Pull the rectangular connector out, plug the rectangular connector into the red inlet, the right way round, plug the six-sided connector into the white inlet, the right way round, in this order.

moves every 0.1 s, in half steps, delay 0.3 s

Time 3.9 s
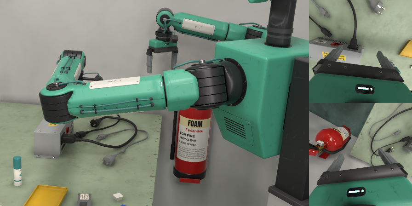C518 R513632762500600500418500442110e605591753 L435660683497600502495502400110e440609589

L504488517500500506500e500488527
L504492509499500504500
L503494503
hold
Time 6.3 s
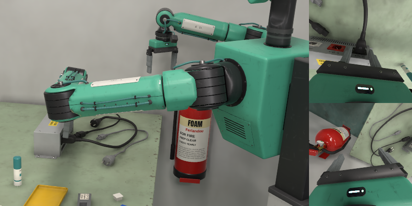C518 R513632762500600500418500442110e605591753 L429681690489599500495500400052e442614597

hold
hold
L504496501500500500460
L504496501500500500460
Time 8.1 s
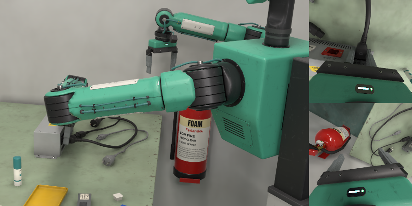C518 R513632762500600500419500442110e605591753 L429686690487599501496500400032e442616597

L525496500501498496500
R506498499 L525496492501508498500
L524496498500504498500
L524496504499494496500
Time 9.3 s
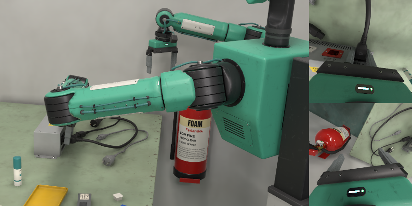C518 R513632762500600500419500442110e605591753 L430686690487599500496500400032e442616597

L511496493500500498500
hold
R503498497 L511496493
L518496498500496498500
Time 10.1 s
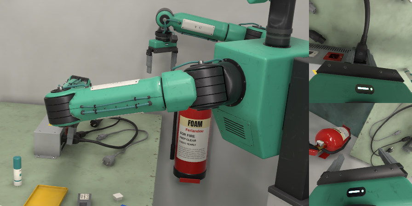C518 R513632762500600500419500442110e605591753 L434686689488599501494500400032e442617596

L515498570
L511498576
L506496566
L499496544500498502500
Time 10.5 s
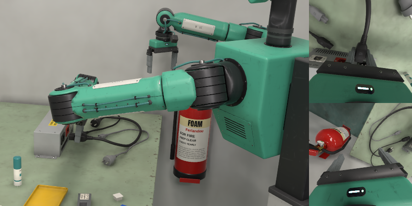C518 R513632762500600500418500442110e605591753 L439686699489599501494500400032e444618606

L490496519
L490496502
R501498498
L500498498
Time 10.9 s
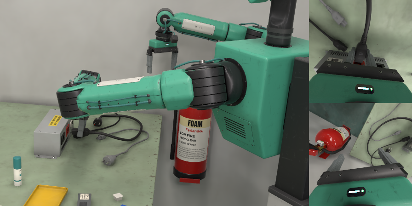C518 R513632762500600500418500442110e605591753 L439686709488599500495500400032e447618616

hold
hold
L502496500
hold
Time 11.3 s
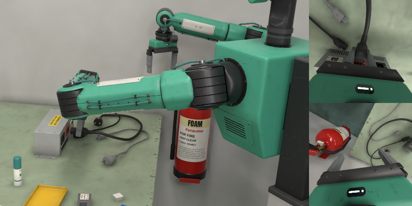C518 R513632762500600500418500442110e605591753 L438686709488599501495500400032e447618616

hold
hold
L494496500500500502500
L487496499501500504500
L485496500
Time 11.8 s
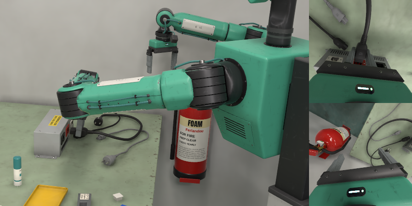C518 R513632762500600500418500442110e605591753 L438686709488599501495500400032e447618616

L487496499
L490496500
L492496500
hold
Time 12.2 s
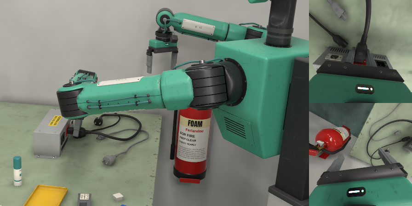C518 R513632762500600500418500442110e605591753 L435686709487599501495500400032e447618616

hold
L500494500500498502500
hold
hold
L492494500
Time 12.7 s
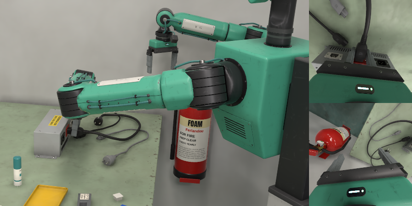C518 R513632762500600500418500442110e605591753 L434686710487599501495500400032e447618616

L484494500
L477494500
L471494501
L471494501
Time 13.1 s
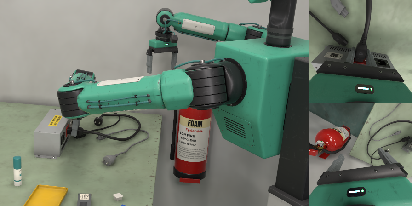C518 R513632762500600500418500442110e605591753 L433686710487599500496500400032e447618617

L471494501
R500500500 L470496505501496504500
L471496507501494506500
L469496501501502506500e499488504
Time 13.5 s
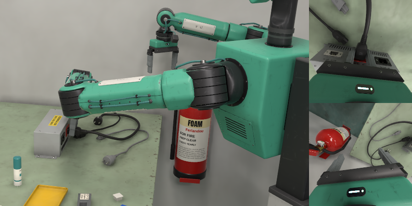C518 R514632762500600500418500442110e605591753 L431686710488599500496500400032e448618617

L469494493501510506500
L471494499501504506500
L473494507501492506500
L471494501501498506500
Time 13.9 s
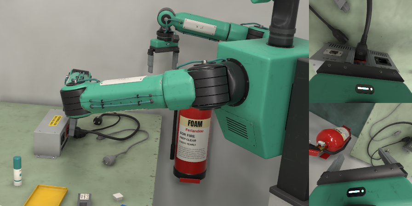C518 R514632762500600500419500442110e605591753 L430686710489599500496500400032e448617618

L472494495503508505500
L471494499503502505500
L473494507501492506500
L471494501501498506500
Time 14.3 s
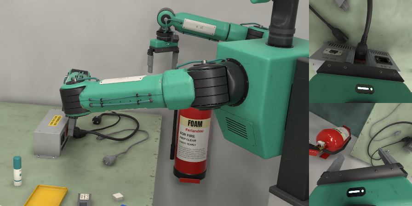C518 R514632762500600500419500442110e605591753 L430686710488599499496499400033e448617619

L471494493503508505500
L472494495503506505500
R497498497 L473494499501498506500
R497498495 L474494502501494506500
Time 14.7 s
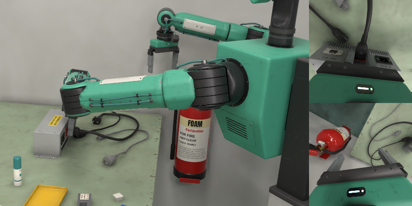C518 R514632762500600500419500442110e605591753 L430686710489599499496499400033e448617619

hold
L473494500
hold
hold
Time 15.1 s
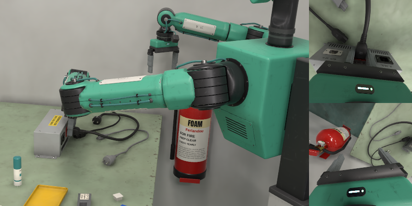C518 R514632762500600500418500442110e605591753 L430686710489599500494499400033e448617618

L482494500
L489496499
L496496499
L502496500
R501496498 L504496499
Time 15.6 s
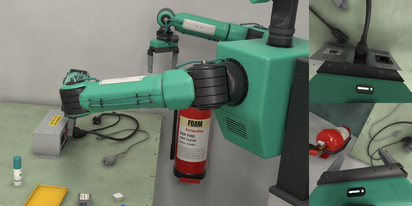C518 R514632762500600500418500442110e605591753 L429686710489599500495499400033e448617618

L506496499
hold
L506494499502498501500
hold
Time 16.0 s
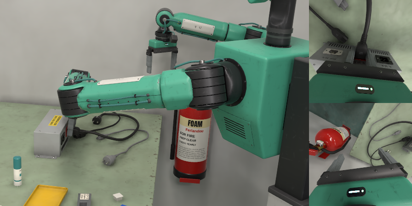C518 R513632762500600500418500442110e605591753 L429686710487599500495499400033e447617618

hold
L508494498502498501517
hold
hold
L502498500500498500500
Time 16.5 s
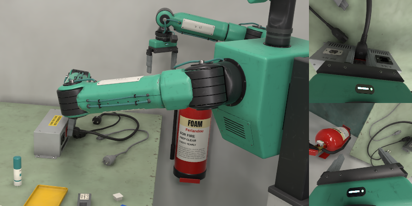C518 R513632762500600500418500442110e605591753 L430686710487599500495500400036e447617617

R502500500 L502498500
L502482500
L502462500
L505448503500494502500
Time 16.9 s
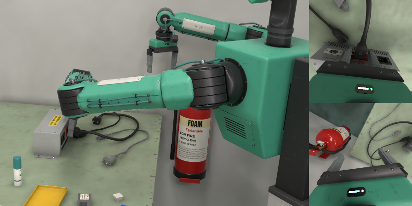C518 R513632762500600500418500442110e605591753 L430685710486599500496500400050e447617617

L508450508500486502500e500478518
L513470517502476501500
L515492525502468501497
L515506527500464502500
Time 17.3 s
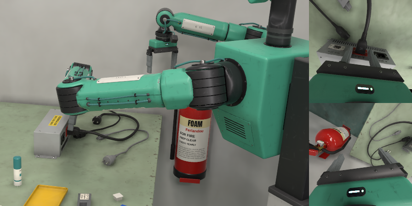C518 R513632762500600500418500442110e605591753 L431677711486599500501500400050e446614617

L516508529501464504500
L515508527501462504500
L516506525503462503500
L517506527503464503500
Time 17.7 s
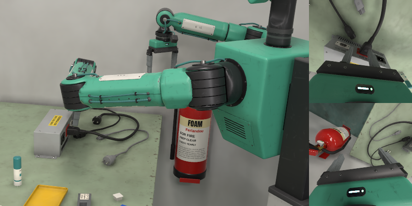C518 R513632762500600500418500442110e605591753 L433677717484599498525502403047e449614625

L515506527503464503497
L515506527503462503500
L515506525503462503496e526500545
L516506525501464504500
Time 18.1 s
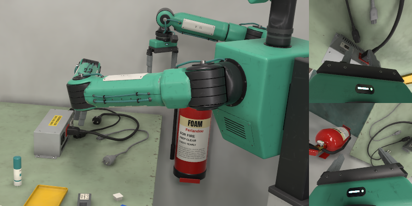C518 R513632762500600500418500442110e605591753 L436679722483598495547504412047e452616630

L514504523501468504500
L512512516501478504500
L509514510502486501500
L503512503
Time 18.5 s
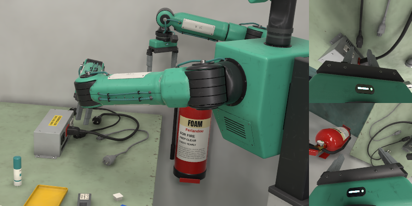C518 R513632762500600500418500442110e605591753 L438681728483598491571506430043e458617640

L502506500
hold
hold
hold
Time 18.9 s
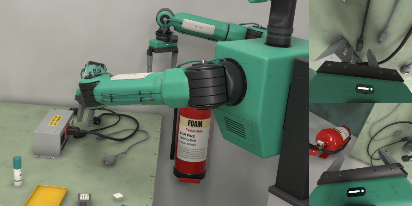C518 R513632762500600500418500442110e605591753 L439683730483598491575507434043e460618642

hold
hold
L500496498
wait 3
L495510495498498500500
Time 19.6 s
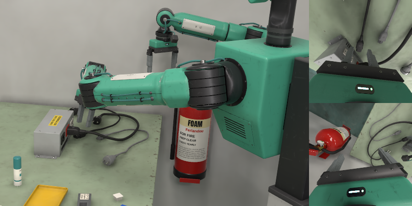C518 R513632762500600500418500442110e605591753 L439683729483598491575507434043e460618642

L486522495
L488532495
L495536495
L499540496
L501536498
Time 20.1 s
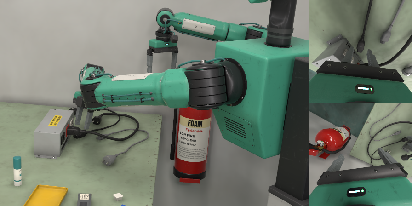C518 R513632762500600500418500442110e605591753 L437688729483598490576507435043e461620643

L504524499
L501514498
L501506498
hold
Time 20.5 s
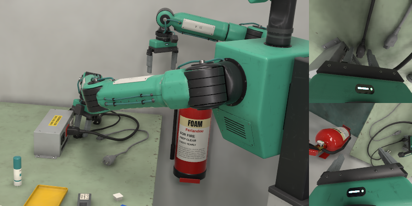C518 R513632762500600500418500442110e605591753 L436695729483598490576507435043e463623643

hold
L501502498500500502460
L501502498500500502460
L500502498500500502471
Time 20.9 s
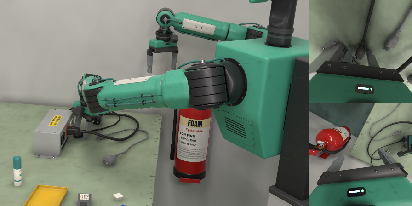C518 R514632762500600500418500442110e605591753 L437696729483598490576507435043e464624644

hold
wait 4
L501486498
L501470498
L504456499500510500500e490476502
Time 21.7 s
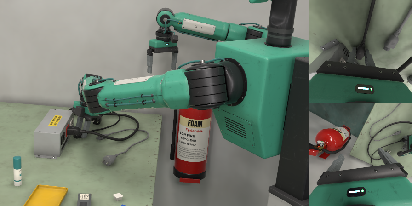C518 R514632762500600500418500442110e605591753 L437696729482598490575507435027e464624644

L507456496498518499500
L510468498498526499500
L510484498498530499500
L510492500498534499500
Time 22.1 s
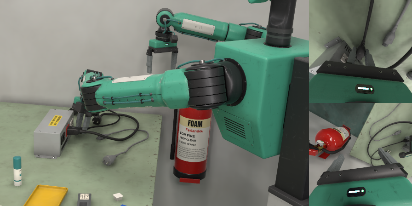C518 R513632762500600500418500442110e605591753 L437689729481598490571507430027e461620642

L510492500498534499500
L510492500498534499500
L510492498498532499500
L510492498498532499500
